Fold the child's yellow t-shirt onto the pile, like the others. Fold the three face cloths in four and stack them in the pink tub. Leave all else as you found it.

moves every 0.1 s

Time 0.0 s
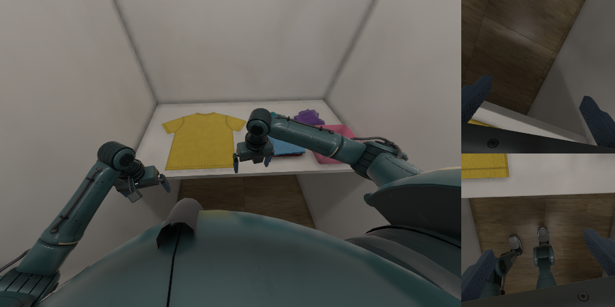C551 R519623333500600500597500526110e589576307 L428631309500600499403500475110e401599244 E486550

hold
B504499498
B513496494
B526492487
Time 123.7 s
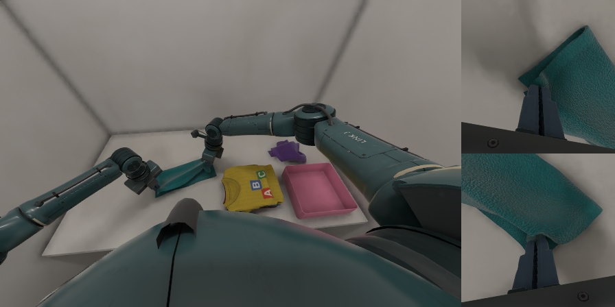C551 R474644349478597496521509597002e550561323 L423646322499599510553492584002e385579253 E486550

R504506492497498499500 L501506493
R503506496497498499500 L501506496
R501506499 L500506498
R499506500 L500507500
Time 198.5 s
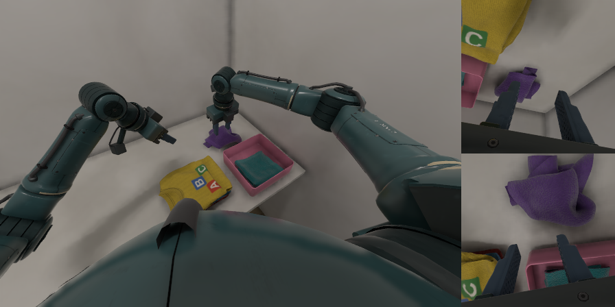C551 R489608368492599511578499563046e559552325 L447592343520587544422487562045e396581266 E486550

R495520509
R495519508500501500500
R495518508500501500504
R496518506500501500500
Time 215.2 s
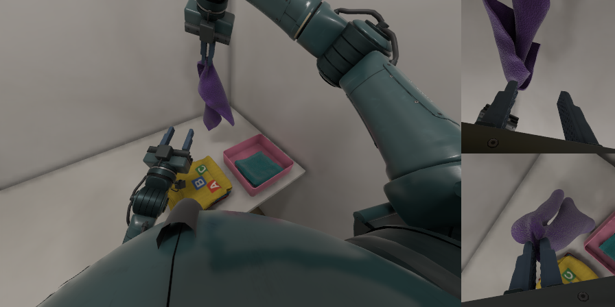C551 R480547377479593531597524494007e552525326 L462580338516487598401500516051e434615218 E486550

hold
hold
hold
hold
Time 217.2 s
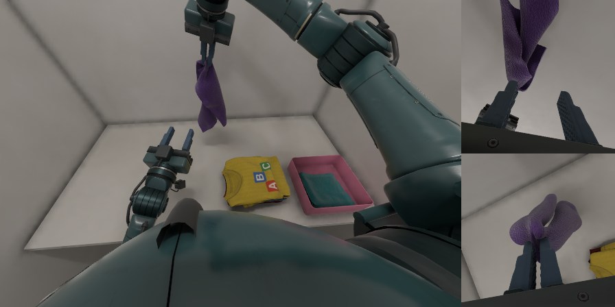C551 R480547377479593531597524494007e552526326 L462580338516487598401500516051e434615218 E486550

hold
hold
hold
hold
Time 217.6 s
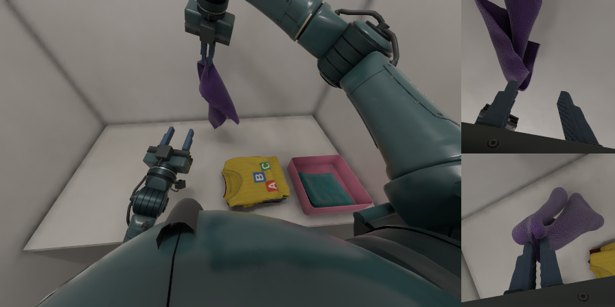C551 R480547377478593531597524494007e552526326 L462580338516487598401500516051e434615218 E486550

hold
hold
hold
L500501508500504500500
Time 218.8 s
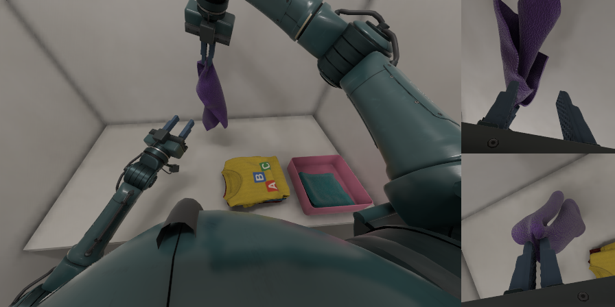C551 R480547377479593531597524494007e552526326 L461581354539488591408500539048e408605238 E486550

L498502518499509500500
L498502517499509501500
L498502518499509501497
L498502518499508500497
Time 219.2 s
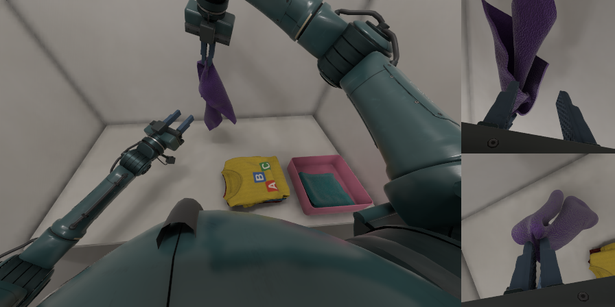C551 R480547377479593531597524494007e552526326 L460582362550489586414500551048e397594249 E486550

L498502517499508500500
L499501510
L499500503
hold
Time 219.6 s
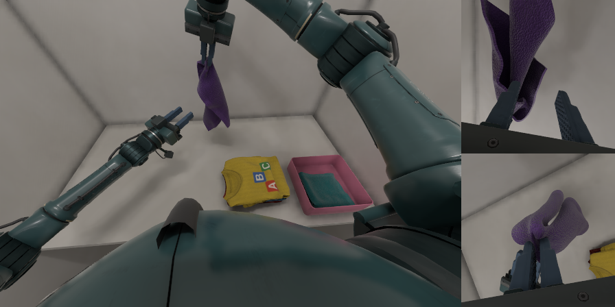C551 R480547377479593531597524494007e552526326 L459583366556490582418500557045e393586255 E486550

hold
L500500500
hold
hold
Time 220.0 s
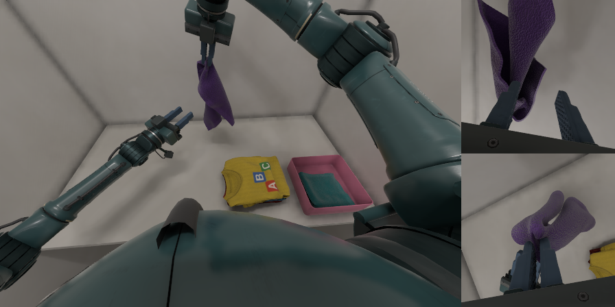C551 R480547377478593531597524494007e552526326 L459582366556490582417500556045e393586255 E486550

hold
hold
hold
hold
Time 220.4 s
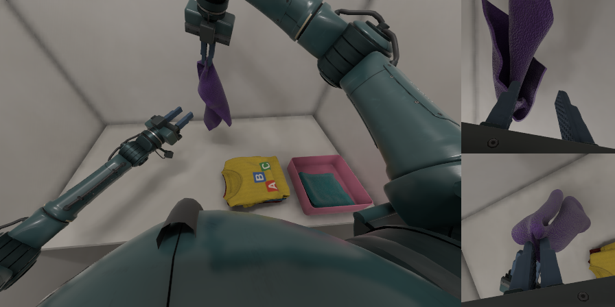C551 R480547377478593531597524494007e552526326 L459582366556490582417500556045e393586255 E486550

hold
hold
hold
hold
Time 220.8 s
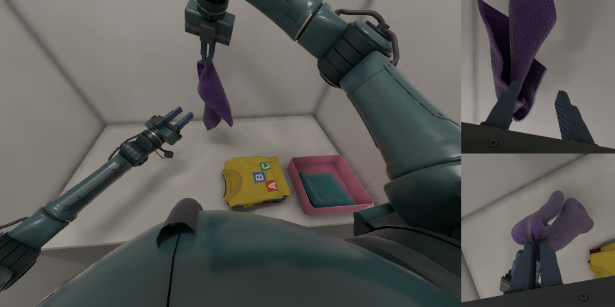C551 R480547377478593531597524494007e552526326 L459582366556490582417500556045e393586255 E486550

hold
hold
hold
hold
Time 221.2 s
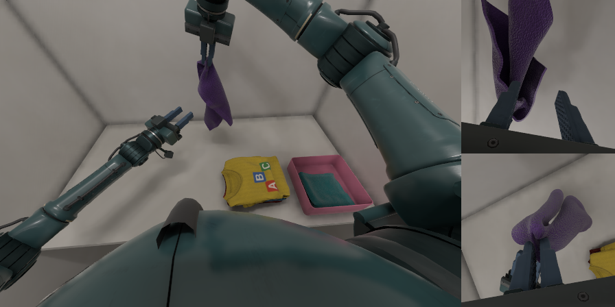C551 R480547377478593531597524494007e552526326 L459582366556490582417500556045e393586255 E486550

hold
hold
hold
hold
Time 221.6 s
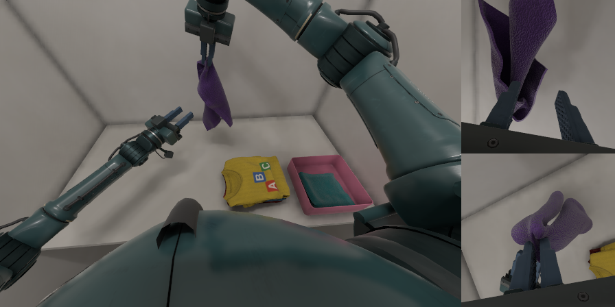C551 R480547377478593531597524494007e552526326 L459582366556490582417500556045e393586255 E486550

hold
hold
hold
hold
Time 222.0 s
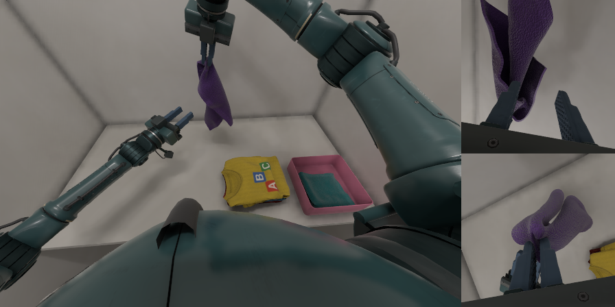C551 R480547377478593531597524494007e552526326 L459582366556490582417500556045e393586255 E486550

hold
hold
hold
hold
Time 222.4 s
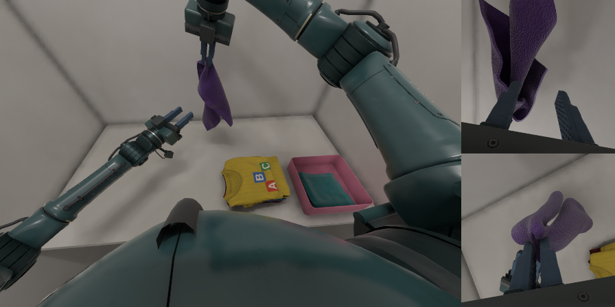C551 R480547377478593531597524494007e552526326 L459582366556490582417500556045e393586255 E486550

hold
hold
hold
hold
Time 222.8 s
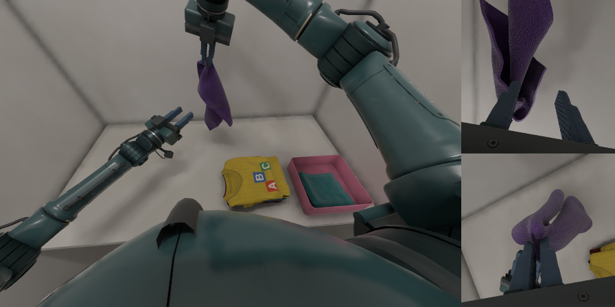C551 R480547377478593531597524494007e552526326 L459582366556490582417500556045e393586255 E486550

hold
hold
hold
hold
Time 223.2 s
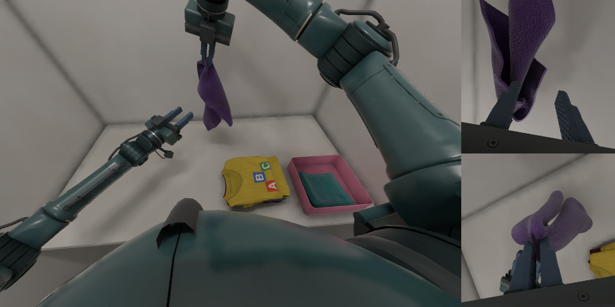C551 R480547377478593531597524494007e552526326 L459582366556490582417500556045e393586255 E486550

hold
hold
hold
hold
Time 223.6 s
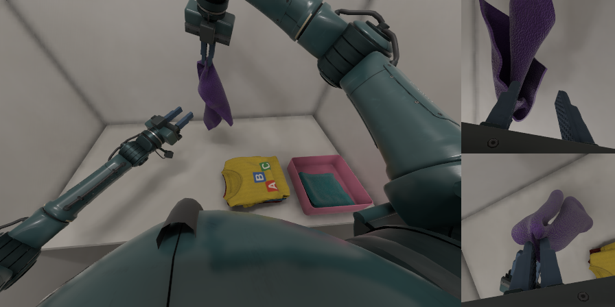C551 R480547377478593531597524494007e552526326 L459582366556490582417500556045e393586255 E486550

hold
hold
hold
hold
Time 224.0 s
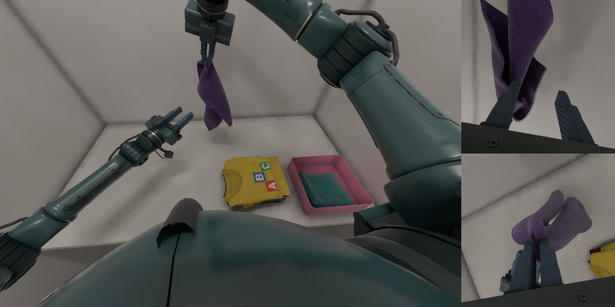C551 R480547377478593531597524494007e552526326 L459582366556490582417500556045e393586255 E486550

hold
hold
hold
hold
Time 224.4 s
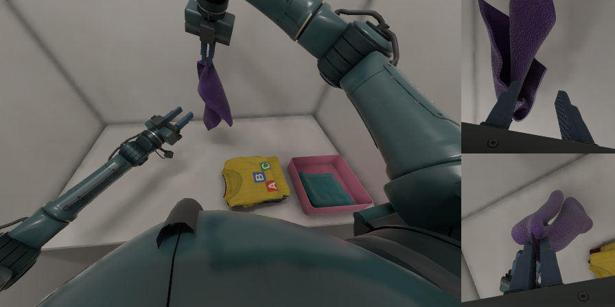C551 R480547377478593531597524494007e552526326 L459582366556490582417500556045e393586255 E486550

hold
hold
hold
hold
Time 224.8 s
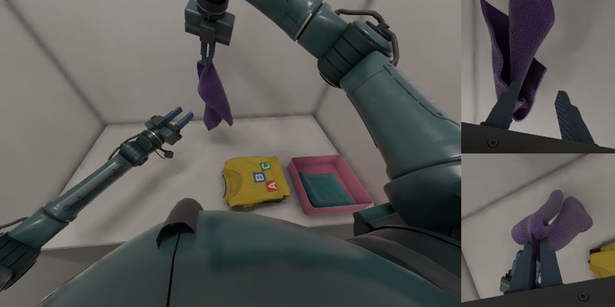C551 R480547377478593531597524494007e552526326 L459582366556490582417500556045e393586255 E486550

hold
hold
hold
L503498508501502500500
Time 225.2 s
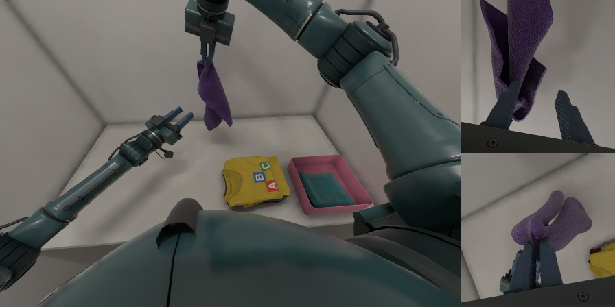C551 R480547377479593531597524494007e552526326 L459582366556490582418500557045e393586255 E486550

L505496517501504500500
L506496521501505500500
L507496519500505500497
L508496518500505499500
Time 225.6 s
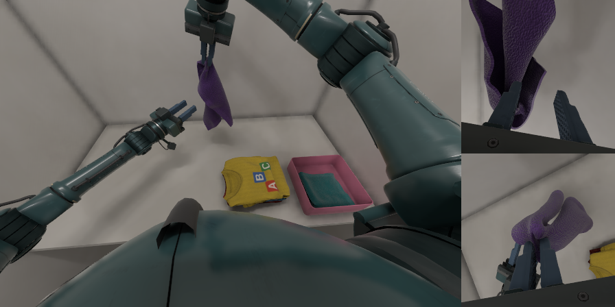C551 R480547377479593531597524494007e552526326 L462580375562488577422500563042e394580264 E486550

L507496517500505499500
L507497515501505500500
L507497514501504500497
L508497513500504499500
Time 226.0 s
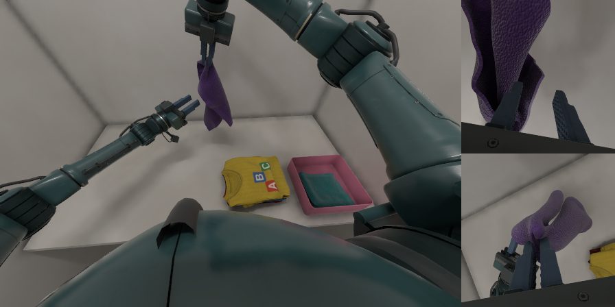C551 R480547377479593531597524494007e552526326 L465579381567487573426500568039e398574272 E486550

L508497512500504499500
L507498511
L508498511500501500500
L508497510
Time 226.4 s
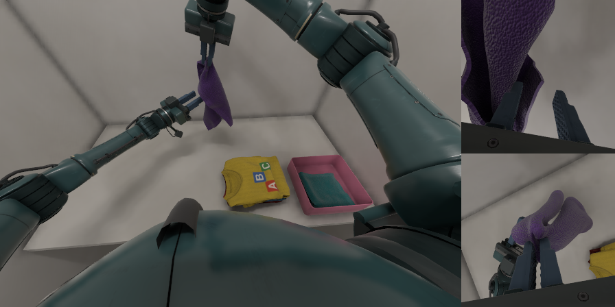C551 R480547377479593531597524494007e552526326 L468578386570486571429500570039e403571278 E486550

L508498510
L508499509
L508498509
L508499508
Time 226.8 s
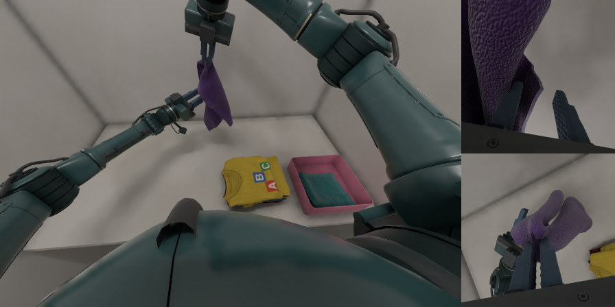C551 R480547377479593531597524494007e552526326 L472577390569486571429500570039e408570282 E486550

L509498507
L508499506
L508499505
hold
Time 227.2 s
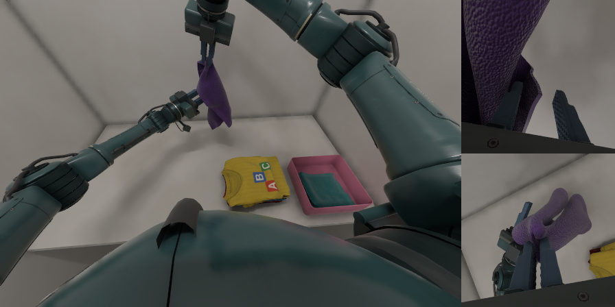C551 R480547377479593531597524494007e552526326 L475577392570486571429500570039e412570284 E486550

L502499501
hold
hold
hold
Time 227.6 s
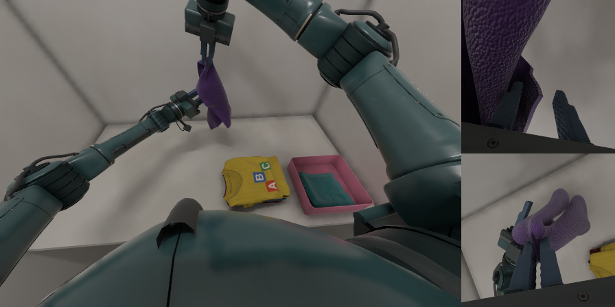C551 R480547377478593531597524494007e552526326 L475577393569486571429500570039e412569285 E486550

hold
hold
hold
hold
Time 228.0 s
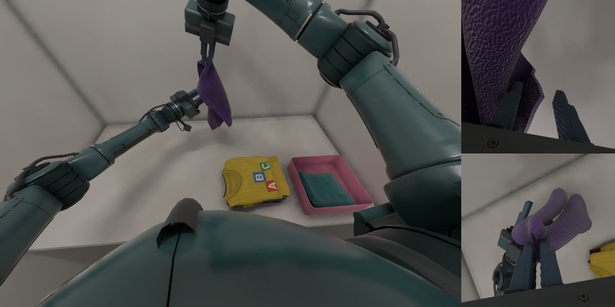C551 R480547377479593531597524494007e552526326 L475577393569486571429500570039e412569285 E486550

hold
hold
L500500500500500500487
hold
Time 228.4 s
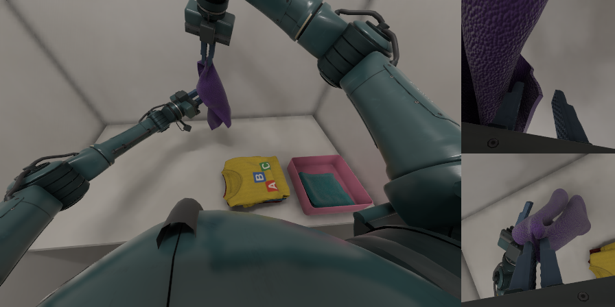C551 R480547377479593531597524494007e552526326 L475577393569486571429500570032e412569285 E486550

hold
hold
L500500500500500500488
hold
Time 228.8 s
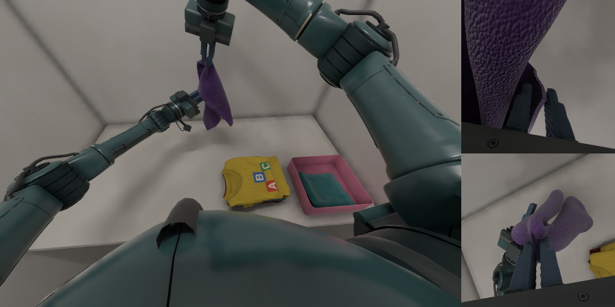C551 R480547377478593531597524494007e552526326 L475577393569486571429500570014e412569285 E486550

hold
hold
L500500500500500500493
L500500500500500500493
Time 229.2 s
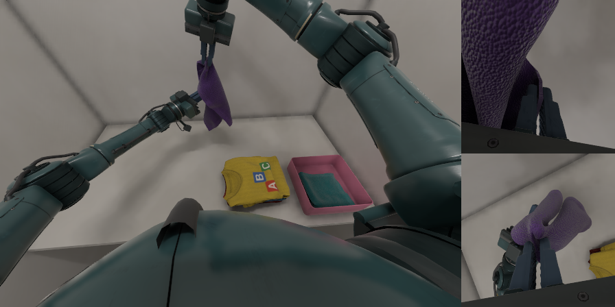C551 R480547377478593531597524494007e552526326 L475577393569486571429500570005e412569285 E486550

hold
L500500500500500500495
hold
hold
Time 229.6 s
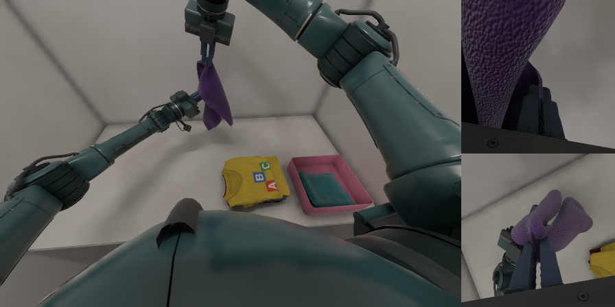C551 R480547377478593531597524494007e552526326 L475577393569486571429500570003e412569285 E486550

hold
hold
hold
hold
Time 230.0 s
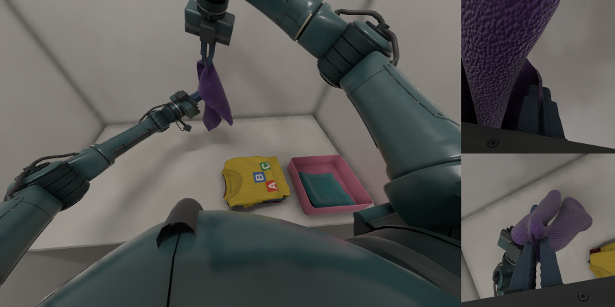C551 R480547377478593531597524494007e552526326 L475577393569486571429500570003e412569285 E486550

hold
hold
R498500497 L491491494500500506500
R496500493 L483482489500499512500
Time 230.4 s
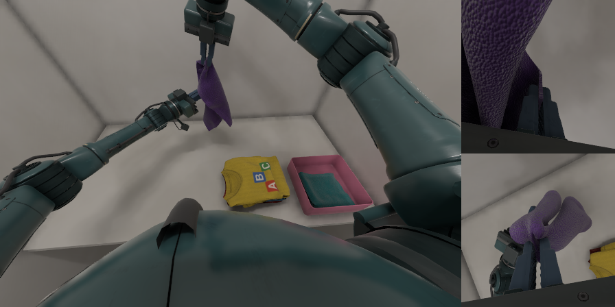C551 R480547376478593531597524494007e552526326 L473574391570490571428496570003e409568284 E486550

R494499491 L478478486499499514500
R495498492 L480480486499499514500
R496499493 L480480486499499514500
R496499492 L481481486499499514500
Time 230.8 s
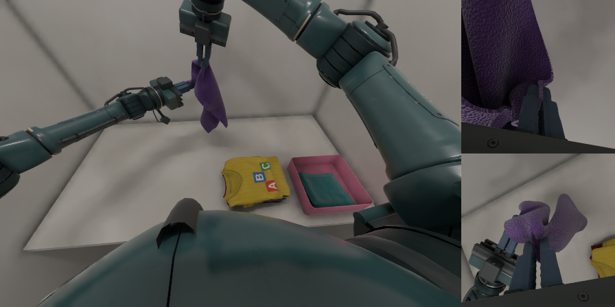C551 R478547373478592531597524494007e552526326 L464566385569505572429483569003e395553279 E486550

R496498492 L481482486499499514500
R497498493 L481482485499499514500
R497498493 L482482485499500514500
R497498493 L483483486499500514500
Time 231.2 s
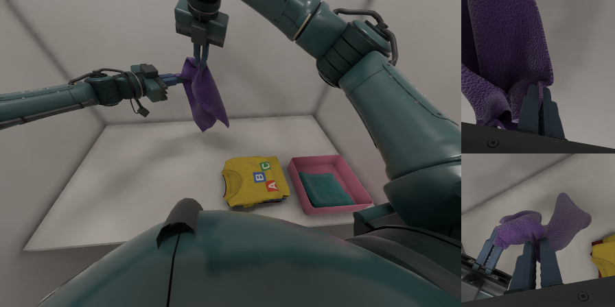C551 R476546370479592531597524494007e552526326 L457558379566520573433470568003e387534274 E486550

R498497493 L483483486499499514500
R499497493 L483483485499499514500
R500497493 L484484485499499514500
R500497494500500500533 L485485486499499514500
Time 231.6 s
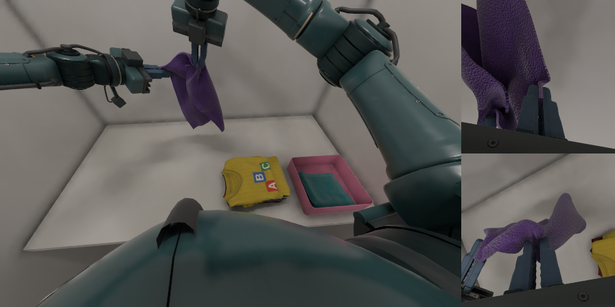C551 R476545367478592531597524494011e552525326 L450551372559534573439459568003e386513268 E486550

R500496494 L485484485498499515500
R500494494 L486484484498499514500
R501491495 L486484484499499514500
R501489495 L486485484499499514500
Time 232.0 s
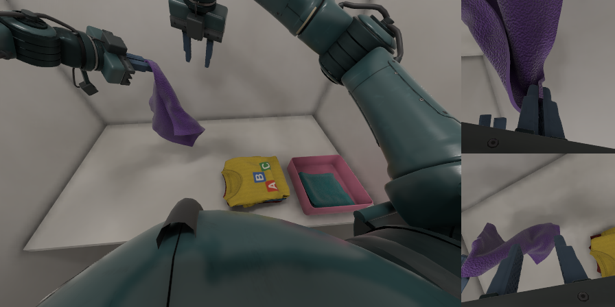C551 R476542364478592532597525494040e552524326 L443544366549547573448448568003e392495260 E486550

R500489495 L487485484499499513500e511472480
R500489494 L488486483499499513500e503483480
R500491494 L487489485499499513500e499489482
R501494493500499500500 L487491487499499513500e500491484
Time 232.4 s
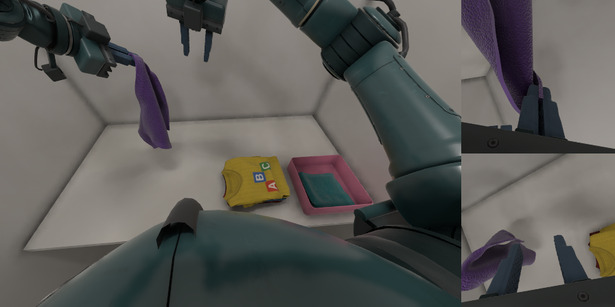C551 R476538362478592532597525495040e552522325 L438539359538556573458440568003e394486251 E486550

R504498491504495501500 L489493487499499511500e499493485
R507501489508491501500 L490493488500499508500e497496486
R511503486509489502500 L490493488500500507500e495498487
R514504484509489502500 L490494489500500506500e495499487
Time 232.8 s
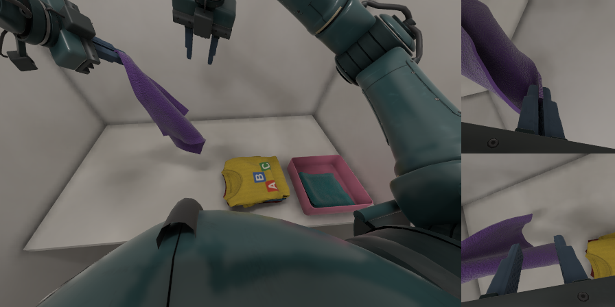C551 R480538357472588538596527510040e560524325 L433536353530561573464436568003e393484245 E486550

R516506482510489502500 L491495489499500506500e496499488
R516508481510489502500 L491494489499500506500e496499488
R513508482509489502500 L491494489500500506500e496499488
R509509483509489502500 L491495489500500506500e496499488
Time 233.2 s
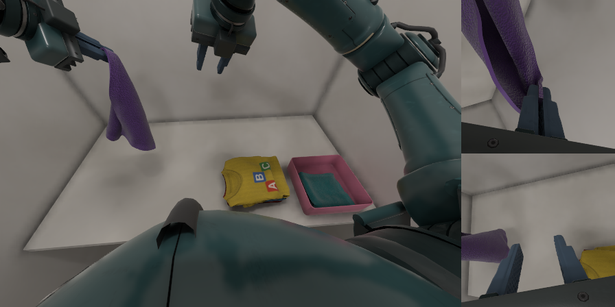C551 R486541349462581545592527529040e573529324 L429534349525564573470434569003e391483240 E486550

R504511484510488501500 L491496489499499506500e497499489
R501512486510488501500 L491495490499499506500e497500489
R499514487510488502500 L491495490500500506500e497500490
R499516488510488502500 L491496490500500506500e497500490
